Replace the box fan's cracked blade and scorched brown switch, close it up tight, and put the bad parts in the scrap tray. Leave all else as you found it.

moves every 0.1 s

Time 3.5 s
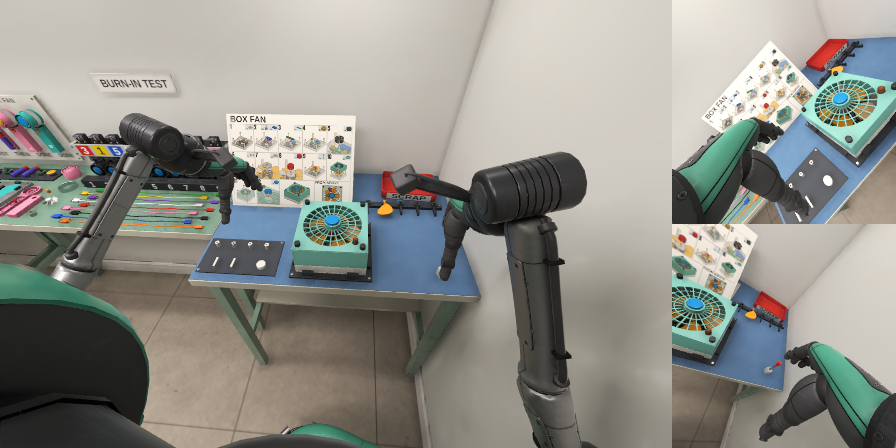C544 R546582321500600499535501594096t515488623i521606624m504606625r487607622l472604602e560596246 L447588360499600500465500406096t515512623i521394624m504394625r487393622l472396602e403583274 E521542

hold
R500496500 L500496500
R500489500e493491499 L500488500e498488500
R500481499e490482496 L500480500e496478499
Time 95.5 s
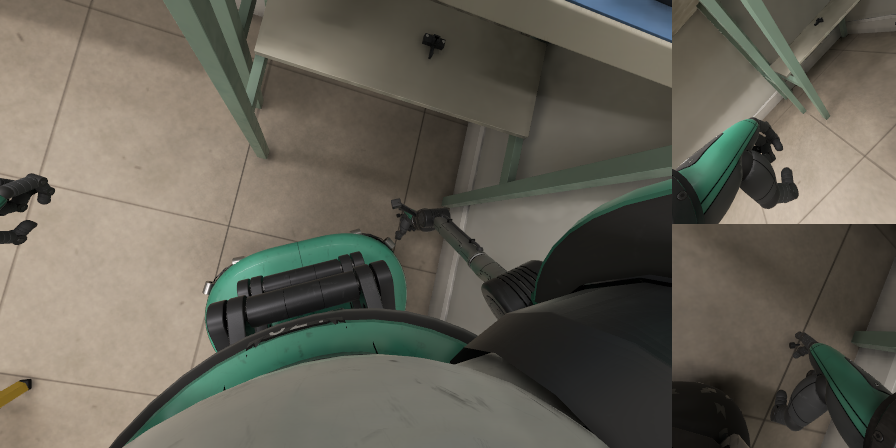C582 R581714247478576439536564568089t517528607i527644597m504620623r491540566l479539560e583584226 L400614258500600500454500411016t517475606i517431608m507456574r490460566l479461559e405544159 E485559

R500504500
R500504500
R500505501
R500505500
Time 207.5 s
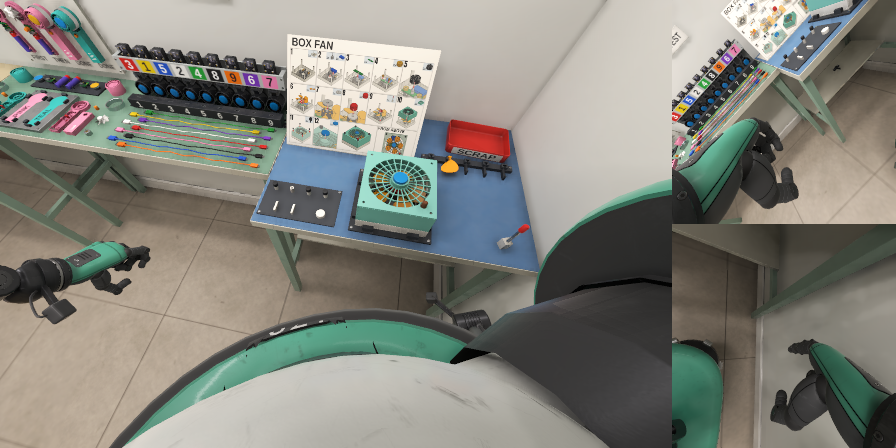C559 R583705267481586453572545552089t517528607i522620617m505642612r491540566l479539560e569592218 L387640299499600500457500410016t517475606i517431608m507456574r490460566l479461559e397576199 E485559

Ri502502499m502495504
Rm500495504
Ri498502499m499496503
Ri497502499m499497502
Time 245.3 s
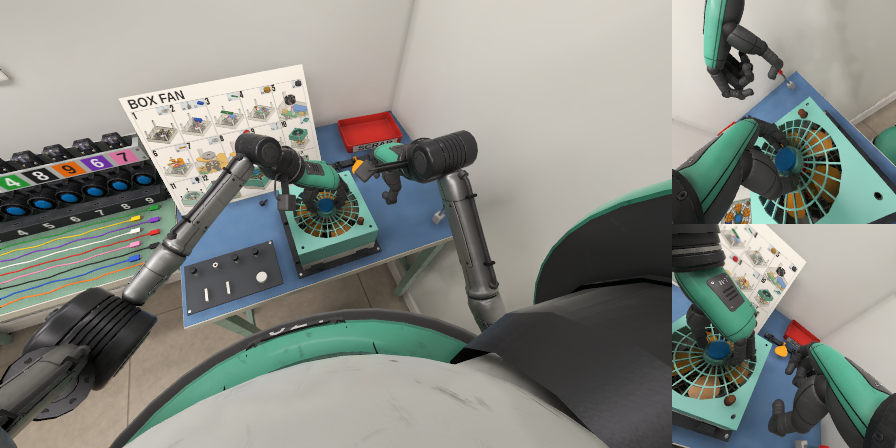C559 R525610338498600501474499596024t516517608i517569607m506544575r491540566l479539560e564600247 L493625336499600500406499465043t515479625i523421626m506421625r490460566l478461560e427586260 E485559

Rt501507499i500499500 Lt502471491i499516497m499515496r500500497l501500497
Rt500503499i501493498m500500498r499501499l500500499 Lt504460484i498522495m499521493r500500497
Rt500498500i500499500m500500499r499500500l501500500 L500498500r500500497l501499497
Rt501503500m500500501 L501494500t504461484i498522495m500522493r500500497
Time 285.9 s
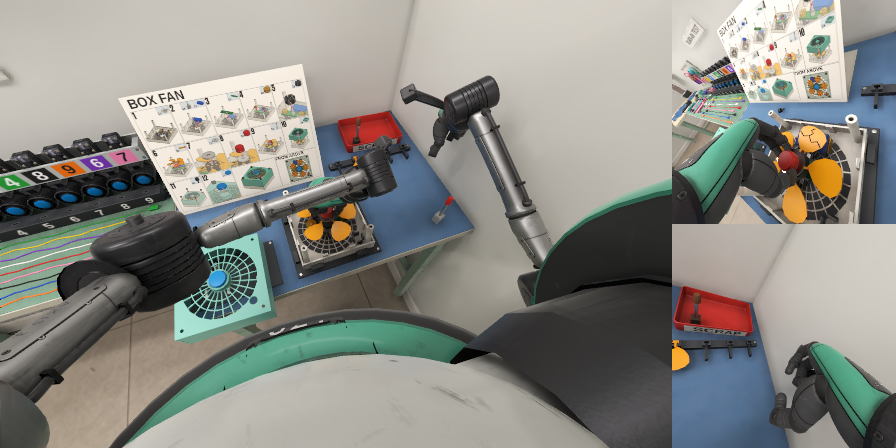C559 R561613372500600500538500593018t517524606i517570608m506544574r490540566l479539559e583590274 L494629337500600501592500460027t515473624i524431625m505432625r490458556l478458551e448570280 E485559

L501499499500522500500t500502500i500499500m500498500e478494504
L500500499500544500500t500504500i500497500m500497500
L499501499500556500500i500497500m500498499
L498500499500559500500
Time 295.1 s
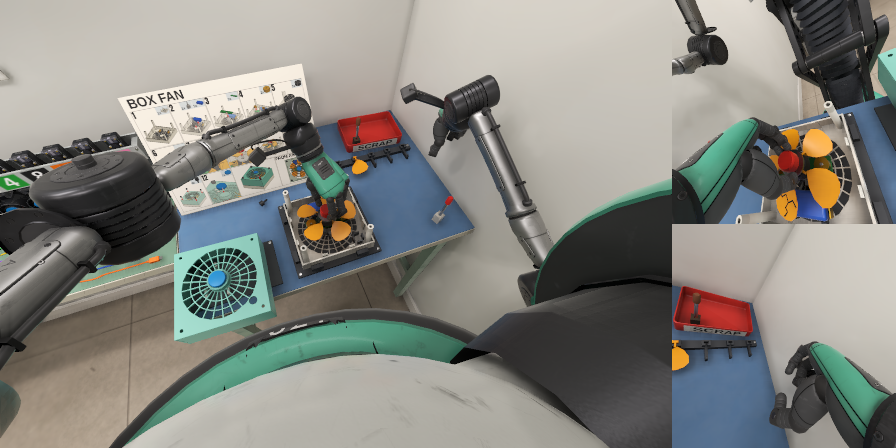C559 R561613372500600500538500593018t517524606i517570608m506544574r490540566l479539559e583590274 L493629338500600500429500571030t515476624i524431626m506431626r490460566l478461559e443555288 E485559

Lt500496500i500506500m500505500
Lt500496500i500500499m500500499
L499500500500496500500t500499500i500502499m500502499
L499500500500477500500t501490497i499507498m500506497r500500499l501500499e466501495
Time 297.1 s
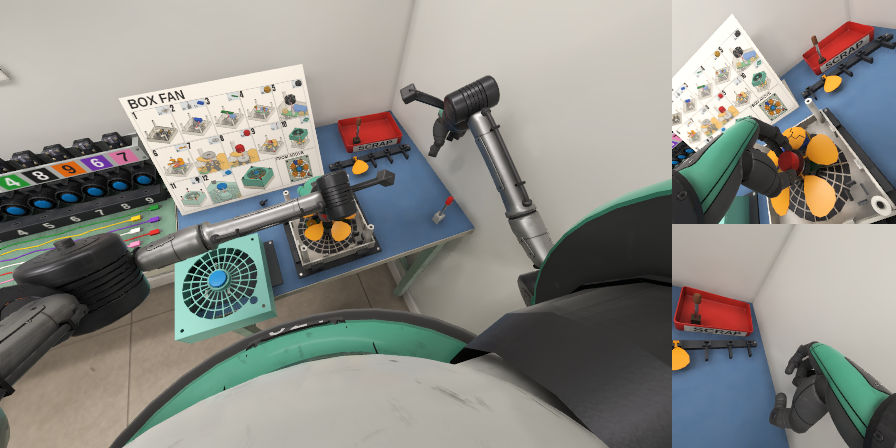C559 R561613372500600500538500593018t517524606i517570608m506544574r490540566l479539559e583590274 L494629337501600500549500413023t515472624i525434625m506434625r490458556l478458551e428574274 E485559

L502500500499440500500e559503510
L502500500499444500500e551485518
L502499499499464501500
Lt506474490m500513495r500499500e514493506
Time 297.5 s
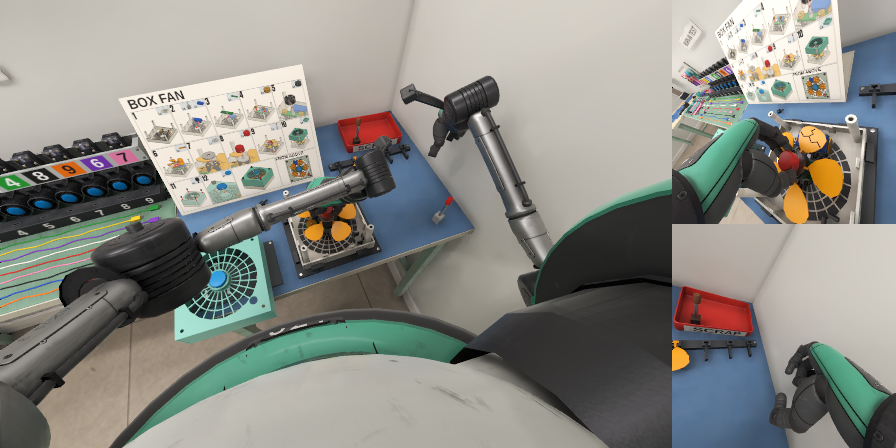C559 R561613372500600500538500593018t517524606i517570608m506544574r490540566l479539559e583590274 L494629337501600500592500460023t515472624i525434625m506434625r490458556l478458551e447572279 E485559

hold
hold
Lt504480494i497511497m500510497
Lt501493498i499504499m500503499e500495504
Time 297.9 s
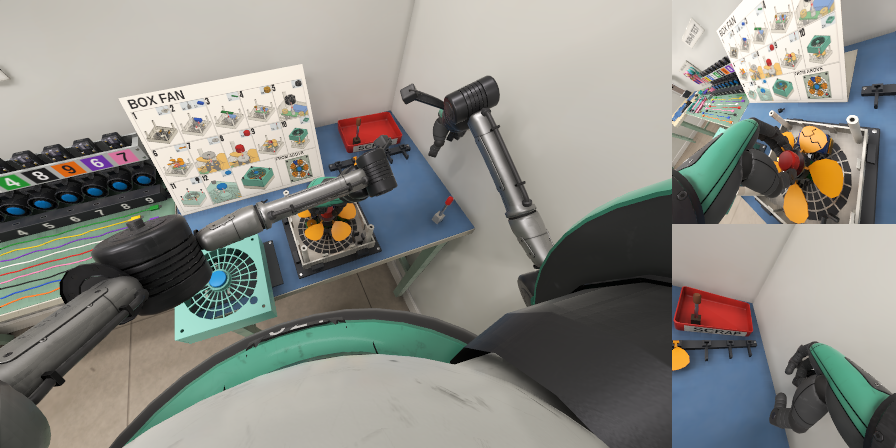C559 R561613372500600500538500593018t517524606i517570608m506544574r490540566l479539559e583590274 L494629337500600500592500460024t516472624i524433625m506433625r490457556l478458551e448571279 E485559

Lt499501500i501500500m500499500
L501500500500505500500t500501500i500499500e495494504
L501500500500524500500t500502500i500499500m500499500e477494504
L500500499500544500500t500502500i500498500m500499500
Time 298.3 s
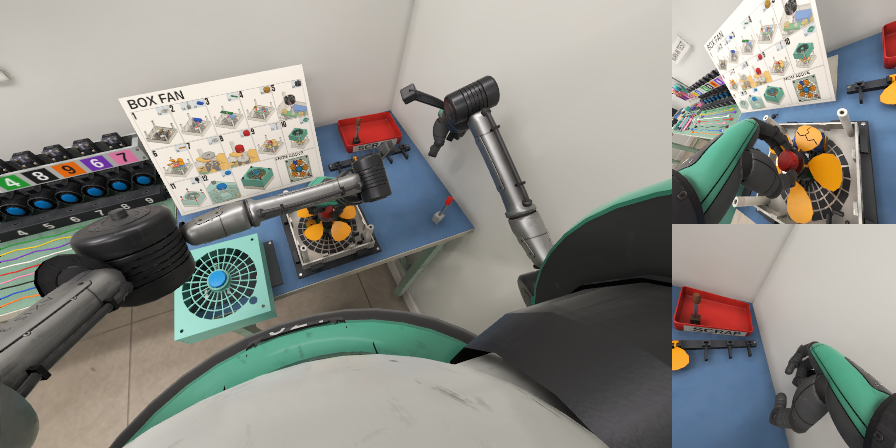C559 R561613372500600500538500593018t517524606i517570608m506544574r490540566l479539559e583590274 L494629337500600500580500440029t515474624i525431626m506430626r490457556l478458551e443568281 E485559

L499500499500555500500t500505500i500496500m500496500r500501501l500501501
L499499499500557500500m500496499r500500503l500500503
L498500498501557500500i499498499r500501504l500501504
L498500498501558500500i499500500m500501500r500501503l501503504e452477492
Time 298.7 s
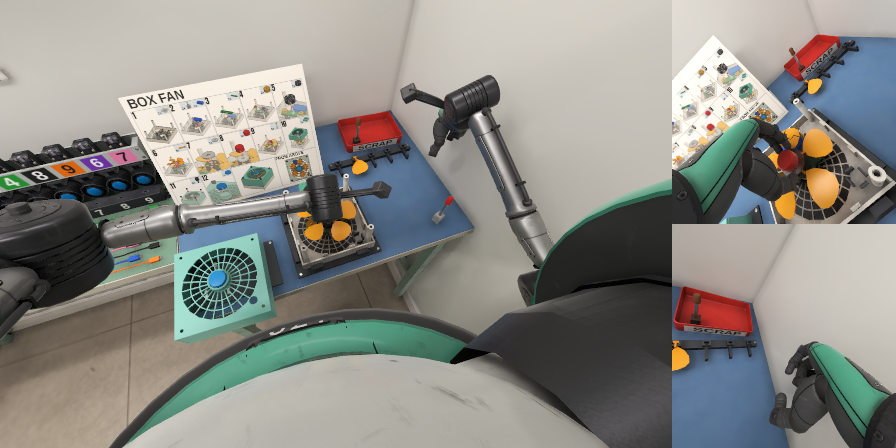C559 R561613372500600500538500593018t517524606i517570608m506544574r490540566l479539559e583590274 L494629336499600500508500400037t515479624i524428625m506426625r490458560l478459554e422563279 E485559

L498500499500558499500m500501500r500503504l501502505
L498500500500556499500r500502504e471469499
L498500500500547499500
L498500500500537499500m500501500r500500502l500500502
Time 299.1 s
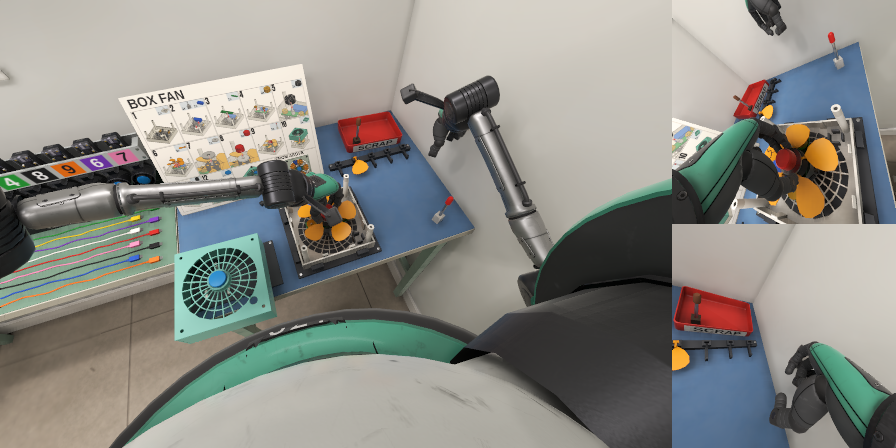C559 R561613372500600500538500593018t517524606i517570608m506544574r490540566l479539559e583590274 L493629336500600500437500422037t515479624i524427626m506426625r490460564l479461559e410551279 E485559

L499500500499533499500r500500502
L499500501500531500500m500502500
L499499502501528500500
L499499502500527500500m501503500
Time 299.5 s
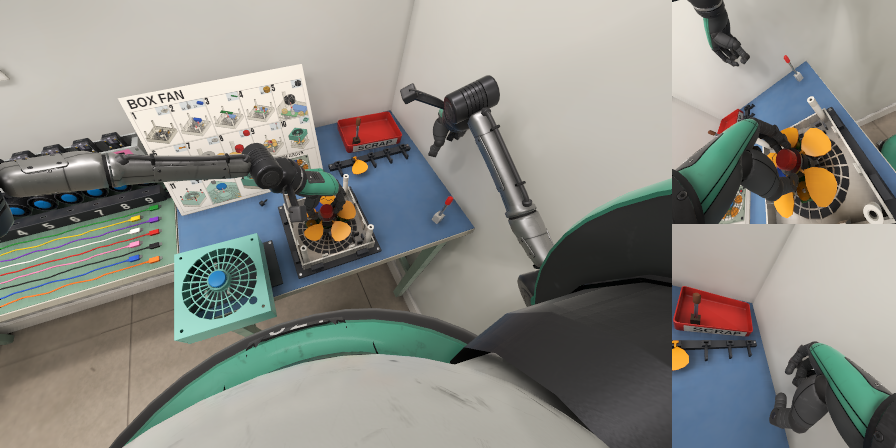C559 R561613372500600500538500593018t517524606i517570608m506544574r490540566l479539559e583590274 L493629337500600501410500456036t515479624i524428626m506427625r490460566l478461560e411542283 E485559

L501499501500527500500e505524496
L501498501500530499500e508535493
L500499501500539500500e521534498
L499499502500548500500
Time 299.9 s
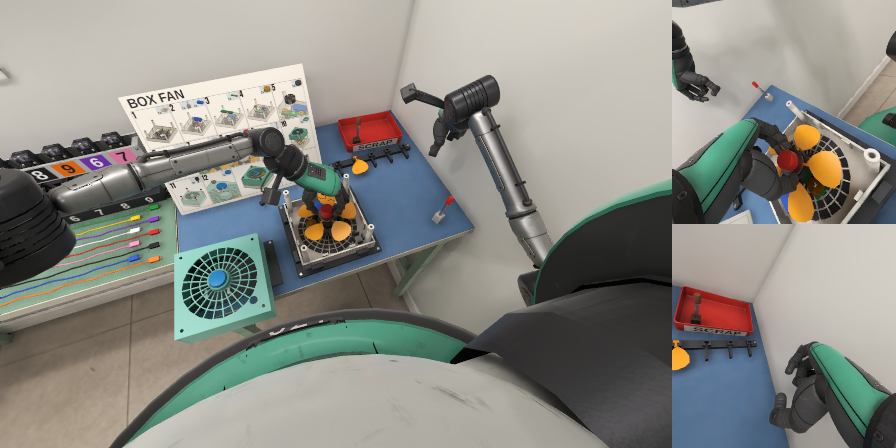C559 R561613372500600500538500593018t517524606i517570608m506544574r490540566l479539559e583590274 L493629337500600500400500506036t515479624i524428626m507429626r490460566l478461560e416554282 E485559

L501499502501554500500m499500500
L501499501501554500500
L501499500500536500500
L500499500500515500500m500499500
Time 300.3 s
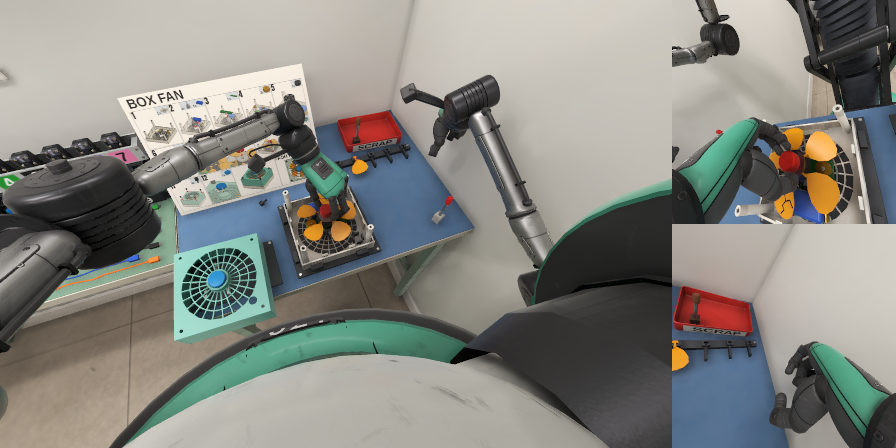C559 R561613372500600500538500593018t517524606i517570608m506544574r490540566l479539559e583590274 L493628337501600500422501562036t515479624i524428626m506428626r490460566l478461560e437556287 E485559

hold
hold
hold
hold
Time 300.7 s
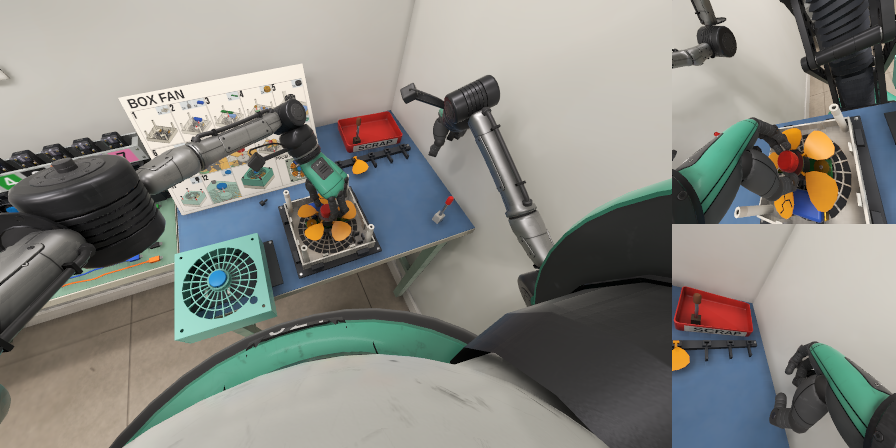C559 R561613372500600500538500593018t517524606i517570608m506544574r490540566l479539559e583590274 L493628338501600500422501563036t515479624i524428626m506428626r490460566l478461560e439556288 E485559

Lt500496501i500506500m500506500
hold
L499500500500499500500t500496500i500506500m500506500
Lt500494500i500501500m500500499
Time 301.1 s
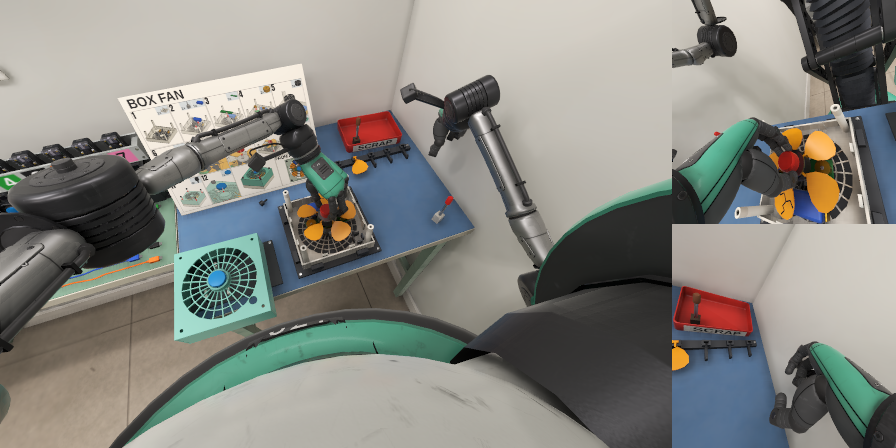C559 R561613372500600500538500593018t517524606i517570608m506544574r490540566l479539559e583590274 L493628338501600500422501563028t515475625i524432626m506432626r490460566l478461560e438556288 E485559

hold
L499500500500495500500t500495499i499506499m500505499
L500500500500476501500t501486496i498512497m500511497r500499498l501500498e469500494
L499500499500457501500t503476491i498517495m499516495r500500497
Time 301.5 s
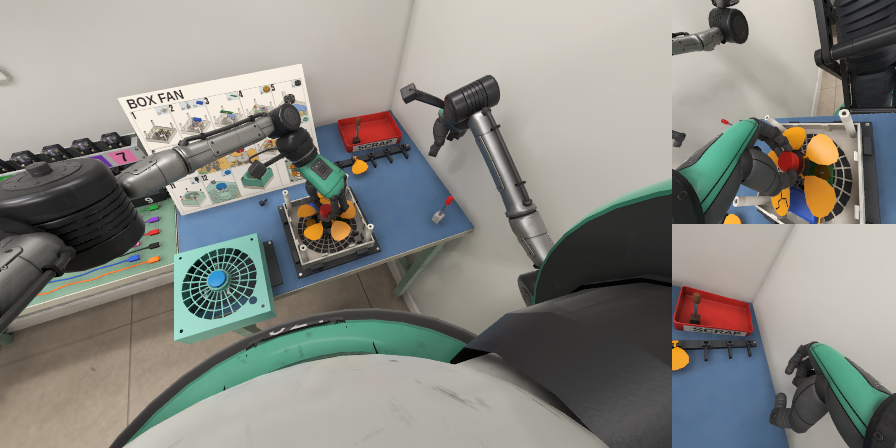C559 R561613372500600500538500593018t517524606i517570608m506544574r490540566l479539559e583590274 L493629338499600500410499543024t515473625i524434626m506433625r490460564l479461559e432556287 E485559

L498500498500449500500t503472489m499515494r500500497l501500497
L498501497500448499500t503473490i497516495r500500497e452494482
L499501497500453499500i497515495r500500497l501500497
L499501497500460499500r500500497
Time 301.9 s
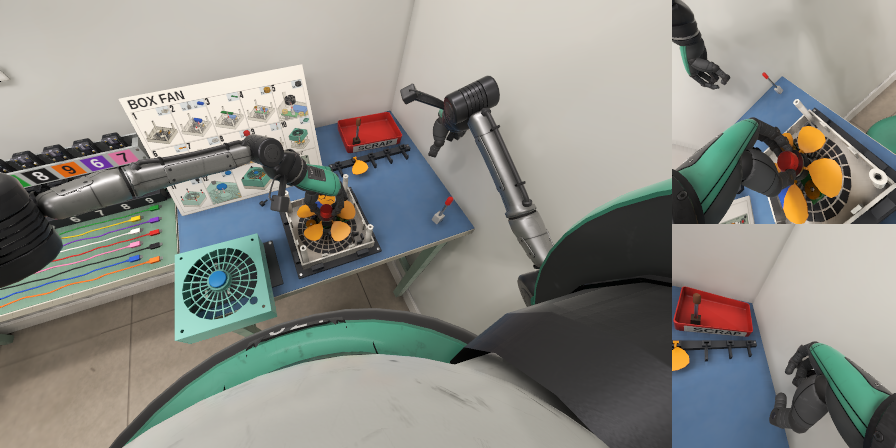C559 R561613372500600500538500593018t517524606i517570608m506544574r490540566l479539559e583590274 L493629337500600501404500474023t514472624i524434626m505433625r490460561l479461556e413554280 E485559

L500501497499464499500r500500497l500500498e484495493
L500501497499464500500t505474490r500499497l500500498e489509489
L500501497499464500500
L500501497500464500500l500499498
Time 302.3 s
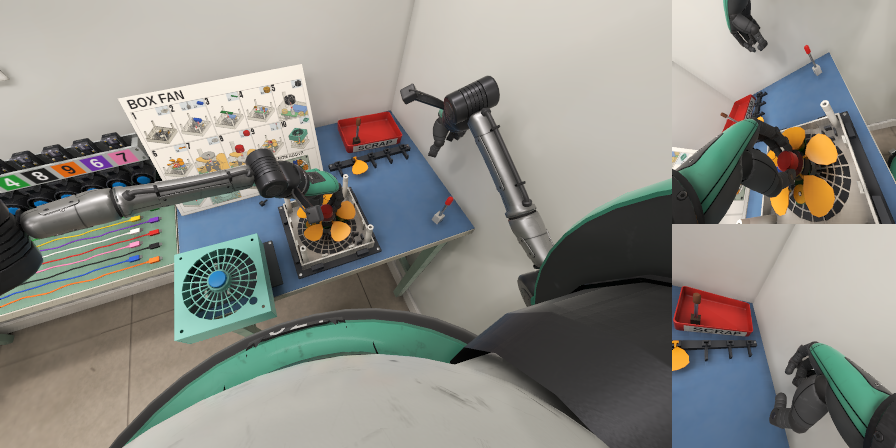C559 R561613372500600500538500593018t517524606i517570608m506544574r490540566l479539559e583590274 L493629337500600500429500429023t514471624i525434626m505433625r491460558l479461553e408555276 E485559

L500500498500461500500
L501500498500452500500t504475491i497516495r499499499
L502500499499445500500e528531497
L502499500499442500500r499499499l500499499
